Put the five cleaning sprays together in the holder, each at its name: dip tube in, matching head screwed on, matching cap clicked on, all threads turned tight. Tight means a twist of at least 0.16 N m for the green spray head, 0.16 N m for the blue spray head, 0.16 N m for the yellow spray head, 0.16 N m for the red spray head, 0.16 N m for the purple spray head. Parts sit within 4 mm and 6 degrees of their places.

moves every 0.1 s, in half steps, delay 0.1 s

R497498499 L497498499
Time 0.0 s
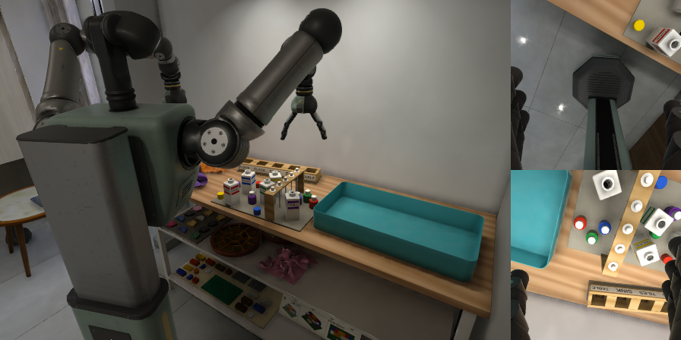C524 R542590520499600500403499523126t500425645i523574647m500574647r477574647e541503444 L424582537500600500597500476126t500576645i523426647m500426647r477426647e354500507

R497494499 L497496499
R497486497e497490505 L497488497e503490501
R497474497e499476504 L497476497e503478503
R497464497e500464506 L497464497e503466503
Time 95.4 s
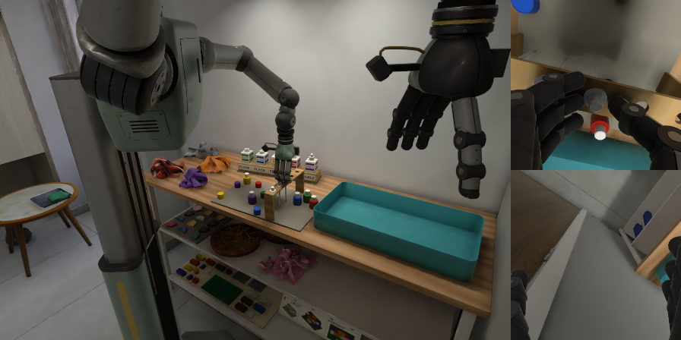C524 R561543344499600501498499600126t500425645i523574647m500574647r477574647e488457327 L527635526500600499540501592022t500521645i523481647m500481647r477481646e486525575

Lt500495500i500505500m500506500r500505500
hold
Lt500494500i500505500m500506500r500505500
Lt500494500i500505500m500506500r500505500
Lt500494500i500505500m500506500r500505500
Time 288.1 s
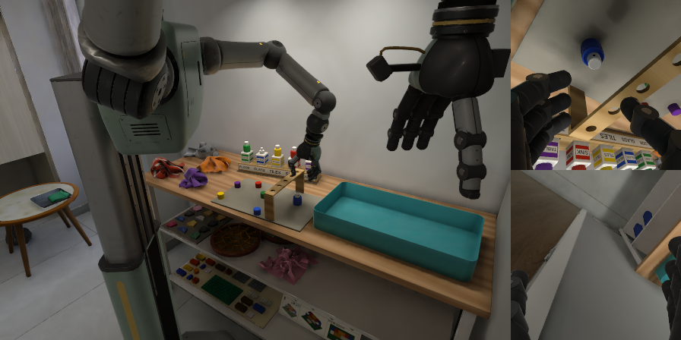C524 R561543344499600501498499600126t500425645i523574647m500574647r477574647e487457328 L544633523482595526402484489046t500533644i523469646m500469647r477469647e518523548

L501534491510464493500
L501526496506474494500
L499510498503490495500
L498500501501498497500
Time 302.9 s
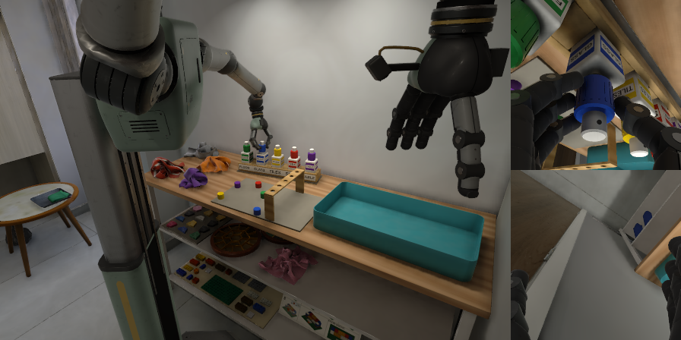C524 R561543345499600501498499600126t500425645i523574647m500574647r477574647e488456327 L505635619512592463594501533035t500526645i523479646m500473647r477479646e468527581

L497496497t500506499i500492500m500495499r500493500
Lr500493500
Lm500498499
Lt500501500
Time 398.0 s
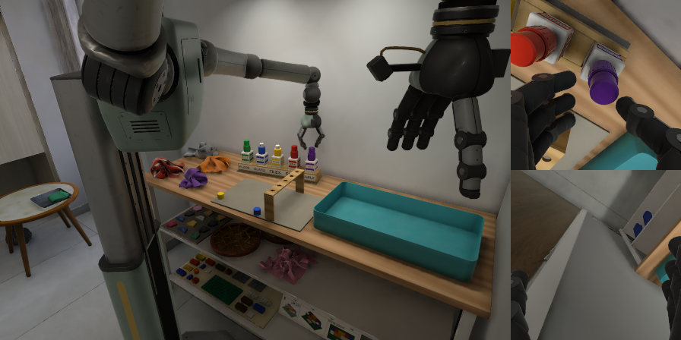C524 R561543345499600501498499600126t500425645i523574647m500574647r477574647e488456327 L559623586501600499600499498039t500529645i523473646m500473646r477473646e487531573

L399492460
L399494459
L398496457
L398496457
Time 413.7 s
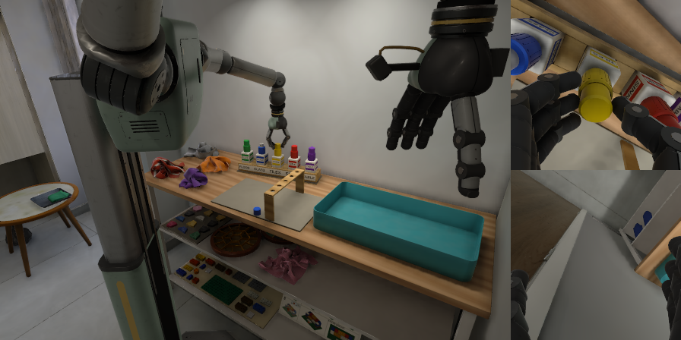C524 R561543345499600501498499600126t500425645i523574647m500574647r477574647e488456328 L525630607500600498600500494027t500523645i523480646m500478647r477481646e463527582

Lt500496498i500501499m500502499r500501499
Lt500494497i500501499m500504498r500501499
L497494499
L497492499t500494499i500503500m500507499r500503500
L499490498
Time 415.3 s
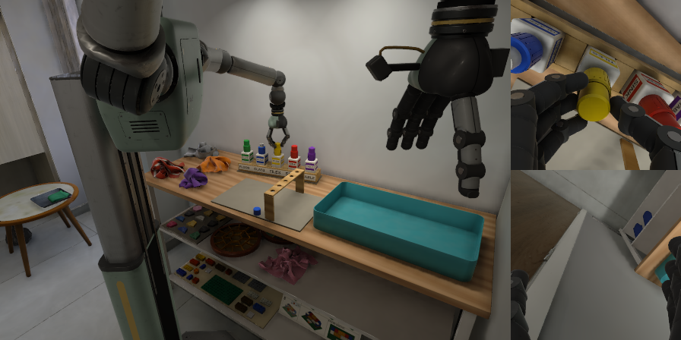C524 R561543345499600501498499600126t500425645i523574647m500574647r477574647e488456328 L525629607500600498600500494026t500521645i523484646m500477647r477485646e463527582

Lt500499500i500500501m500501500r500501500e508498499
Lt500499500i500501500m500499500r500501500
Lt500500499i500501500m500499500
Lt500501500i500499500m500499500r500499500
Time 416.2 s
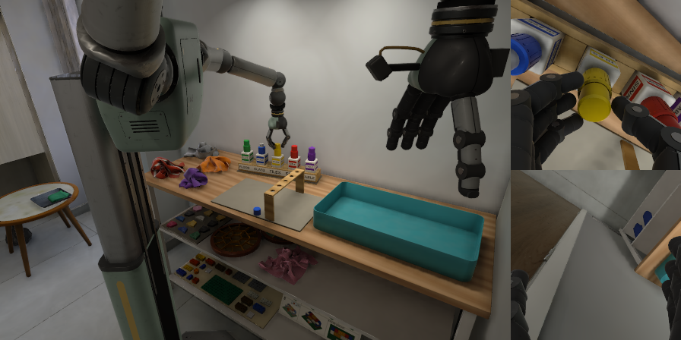C524 R561543345499600501498499600126t500425645i523574647m500574647r477574647e488456328 L525630607500600498600500494035t500525645i523479646m500472648r477479646e463526582

Lm500501499
Li500498500
L497496499
L497482499
L497466497
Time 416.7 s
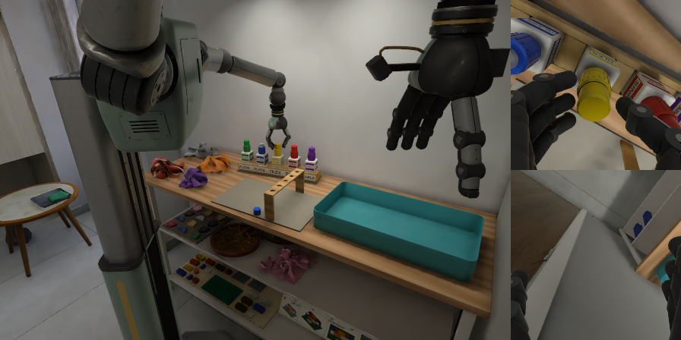C524 R561543345499600501498499600126t500425645i523574647m500574647r477574647e488456328 L525629607500600498600500494038t500528645i523474647m500473647r477474647e463526582

L491466480500496500500
L486478456500490500500t500501500i500499500r500499500
L477488428500480500500m500499500r500498500
L472494406500474500500
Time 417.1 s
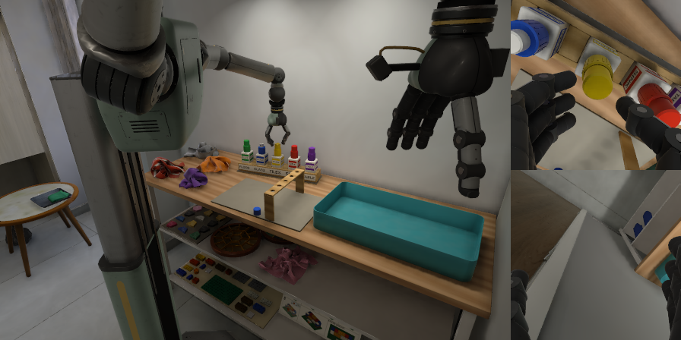C524 R561543345499600501498499600126t500425645i523574647m500574647r477574647e488456328 L523624601500600499600500500039t500529645i523473647m500473647r477473647e457521583

L468498393500472500500i500499500r500499500
L468498391500472500500
L467498389500470500500
L469498388498470501500
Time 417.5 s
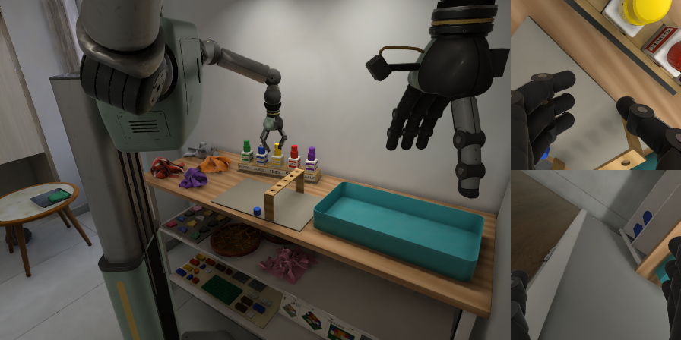C524 R561543345499600501498499600126t500425645i523574647m500574647r477574647e488456328 L517624579500600499598500520040t500529645i523472647m500472647r477472647e451516584

L466498387498470501500
L465498389500470500500
L467502389500470500500
L467506389498470501500
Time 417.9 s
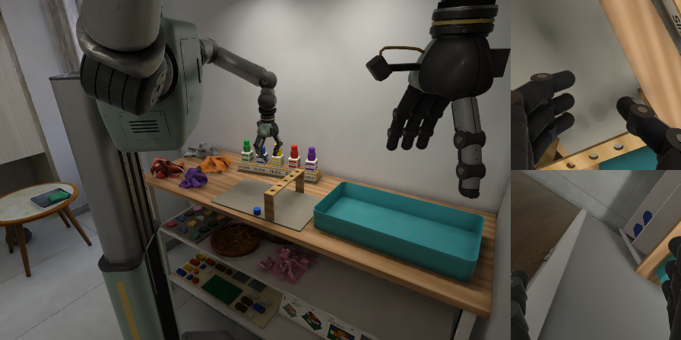C524 R561543345499600501498499600126t500425645i523574647m500574647r477574647e488456328 L510624555500600499591500542040t500529645i523472647m500472647r477472647e452517584

L468512391498470501500
L468520393500470500500
L471530394500470500500
L470542398498470501500e560568479
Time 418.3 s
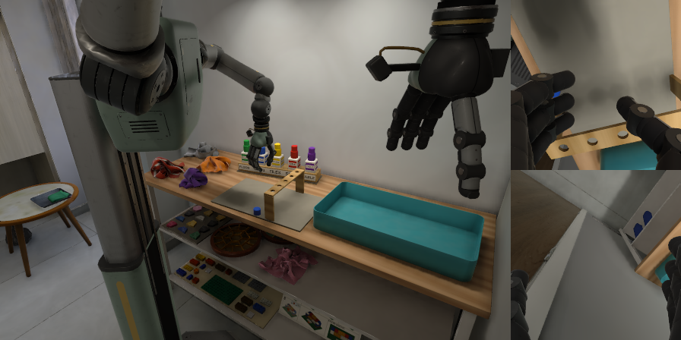C524 R561543345499600501498499600126t500425645i523574647m500574647r477574647e488456328 L503627531500600499580500561040t500529645i523472647m500472647r477472647e461527582

L472560410498470501500
L477576426500472500500
L483582447500474500500
L488582468500476500500
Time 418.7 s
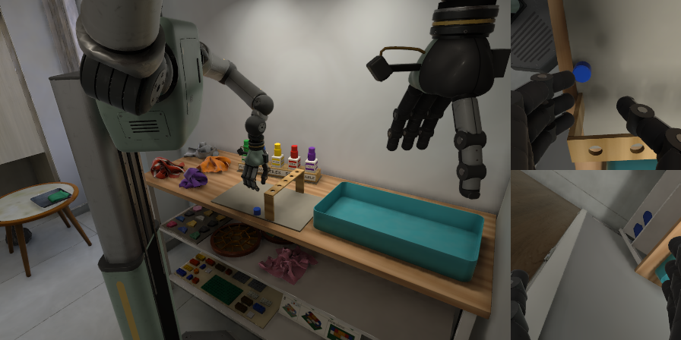C524 R561543344499600501498499600126t500425645i523574647m500574647r477574647e488456328 L498641513500600498565501576040t500529645i523472647m500472647r477472647e471543576

L492566488500484500500
L496546495499492498500
L497522499499496498500
hold
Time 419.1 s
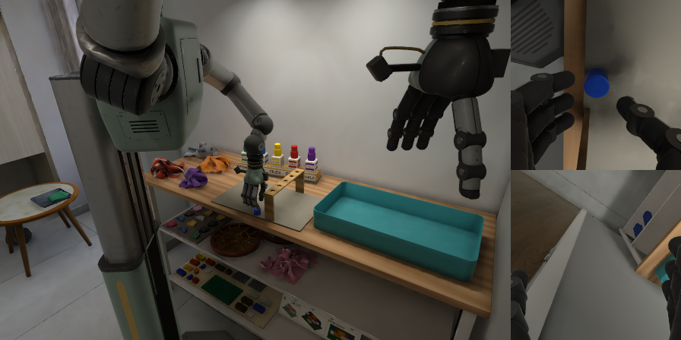C524 R561543344499600501498499600126t500425645i523574647m500574647r477574647e488456327 L498654510500600498556501583040t500529645i523472647m500472647r477472647e471549574

hold
L500498500
L500500500
L499508503
L499518504
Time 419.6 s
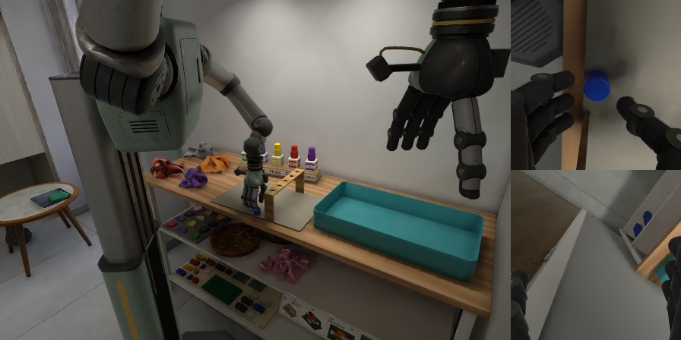C524 R561543344499600501498499600126t500425645i523574647m500574647r477574647e488456328 L498655510500600498556501583040t500529645i523472647m500472647r477472647e471549574

L499528503502500499500
L498536501
L498530501
L498520501
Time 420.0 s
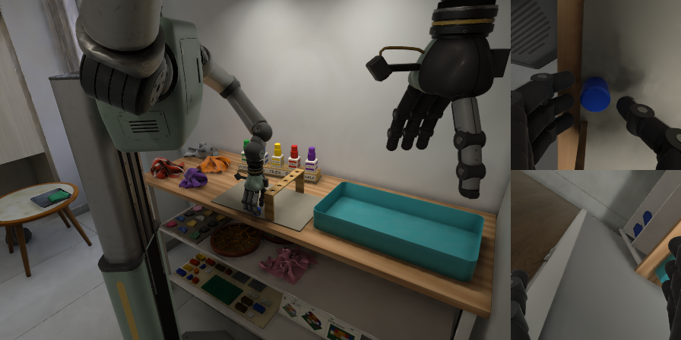C524 R561543344499600501498499600126t500425645i523574647m500574647r477574647e488456328 L498661511500600499556501583040t500529645i523472647m500472647r477472647e471552572

L497510499
hold
L498500501
Lt500498500i500502500m500501500r500502500
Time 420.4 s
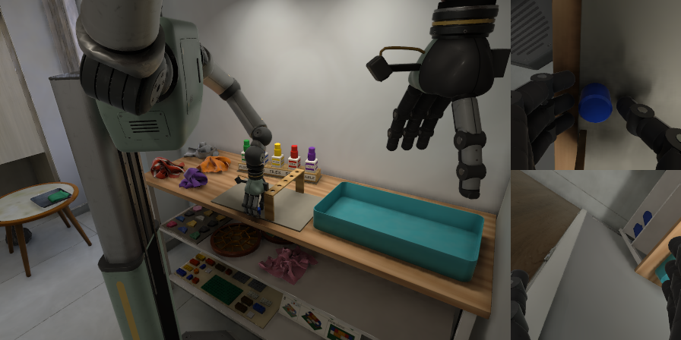C524 R561543344499600501498499600126t500425645i523574647m500574647r477574647e488456328 L498664510500600499556501583040t500529645i523472647m500472647r477472647e471553572

Lt500494500i500505500m500505500r500505500
Lr500506500
Lt500494500i500505500m500505500r500506500
Lt500495500i500505500m500505500r500506500
Lt500496500i500505500m500505500
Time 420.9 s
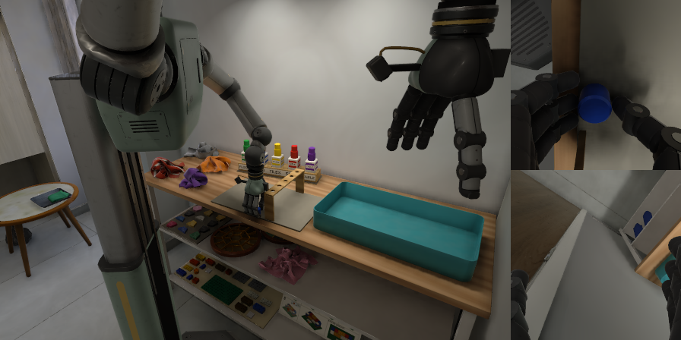C524 R561543344499600501498499600126t500425645i523574647m500574647r477574647e488456328 L498664510500600499556501583029t500524645i523477647m500477647r477478647e471553572

Lt500497499i500501500m500501500r500501500
Lt500494498i500501499m500503499r500502499
Lt500491497i500502499m500504499r500503499
Lt500492497m500505498
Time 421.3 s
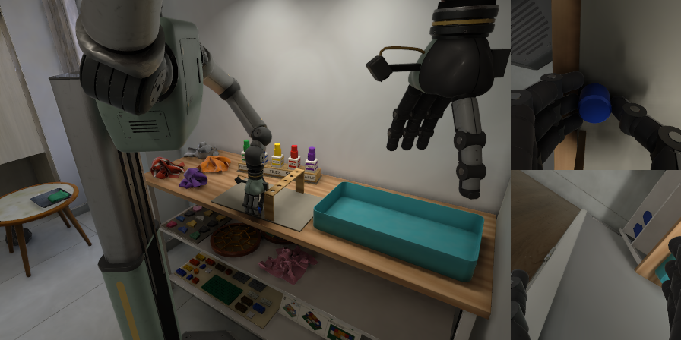C524 R561543344499600501498499600126t500425645i523574647m500574647r477574647e488456328 L498664510500600499556501583026t500521645i523480646m500477647r477481646e471553572

Lt500492498i500503499m500507498r500503499
Lt500494498m500509497
hold
Lr500501500
Li500501500
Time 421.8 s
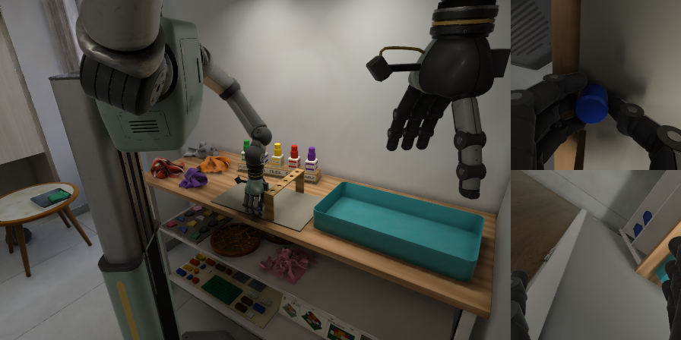C524 R561543344499600501498499600126t500425645i523574647m500574647r477574647e488456328 L498664510500600499556501583025t500519644i523483645m500476647r477485645e471553572

hold
L498500501
hold
hold
L498482501
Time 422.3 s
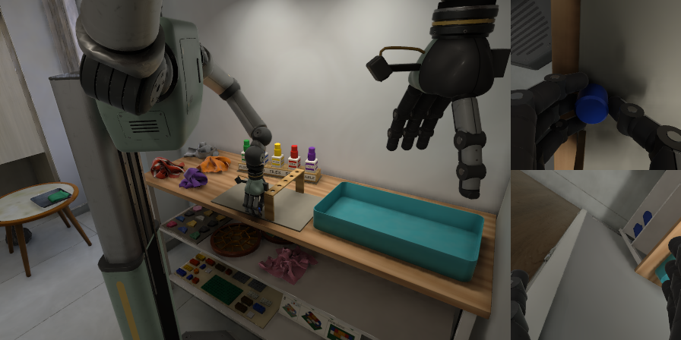C524 R561543344499600501498499600126t500425645i523574647m500574647r477574647e488456328 L498664511500600499556501583025t500519644i523484645m500476647r477485645e471553572

L499460503
L500436506
L499416511
L501404523
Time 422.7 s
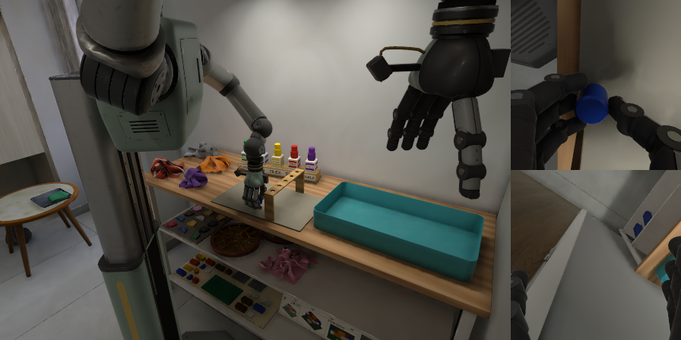C524 R561543344499600501498499600126t500425645i523574647m500574647r477574647e488456328 L498651512501600499556501583025t500519644i523484645m500476647r477485645e470547575

L502402539
L503410556
L503418570
L504432585
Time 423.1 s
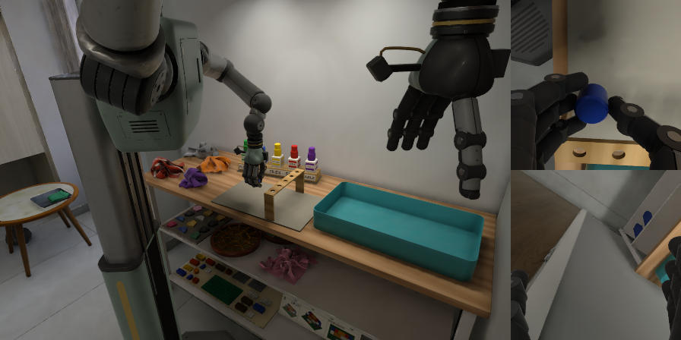C524 R561543344499600501498499600126t500425645i523574647m500574647r477574647e488456328 L499632523501600499556500583025t500519644i523484645m500476647r477485645e462531581

L505444595
L505458601
L505470603
L507480607
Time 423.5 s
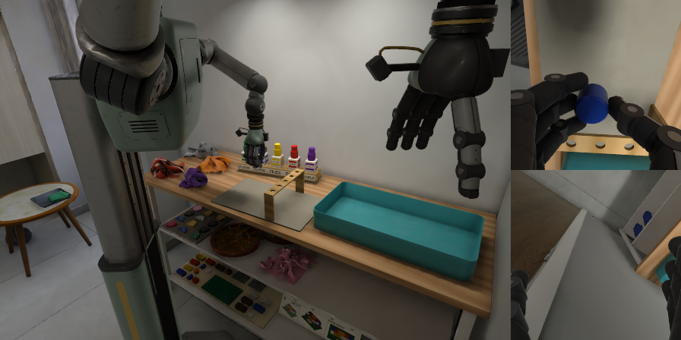C524 R561543345499600501498499600126t500425645i523574647m500574647r477574647e488456328 L500622545500600499556500583025t500519644i523484645m500476647r477485645e448513584

L507486607e460466498
L505492608500498500500
L507496607
L505498610
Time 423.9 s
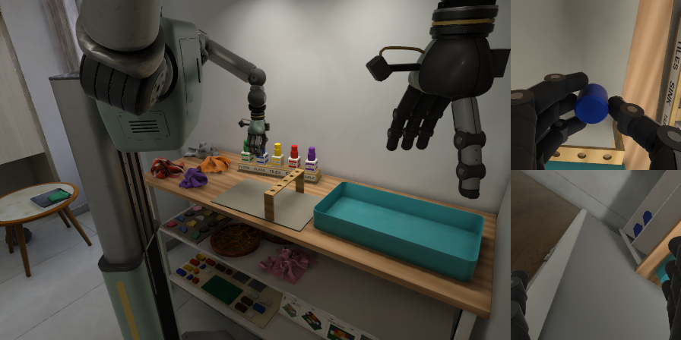C524 R561543345499600501498499600126t500425645i523574647m500574647r477574647e488456328 L501620566500600499555501583025t500519644i523484645m500476647r477485645e442508583

L505498608
L504498606
L504498606
L505498608
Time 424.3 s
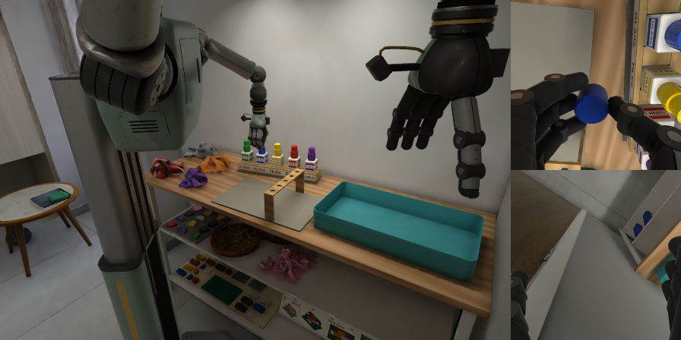C524 R561543345499600501498499600126t500425645i523574647m500574647r477574647e488456328 L503621592500600498555501583025t500519644i523484645m500476647r477485645e442507583

L506498605t500495499m500510497
L504498593
L502498579
L502502554
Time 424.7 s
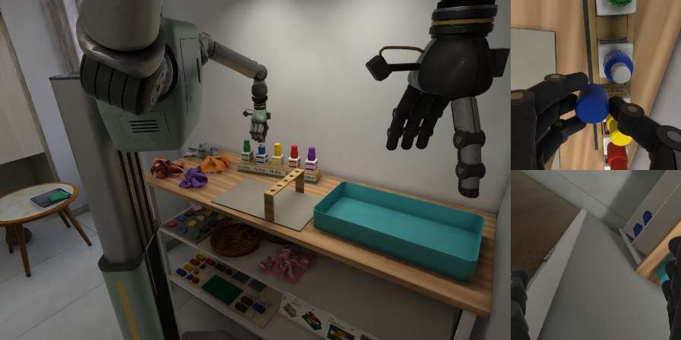C524 R561543345499600501498499600126t500425645i523574647m500574647r477574647e488456328 L505621613501600498555501583025t500519645i523484645m500477647r477485645e447511584

L499506530
L497504511
hold
hold
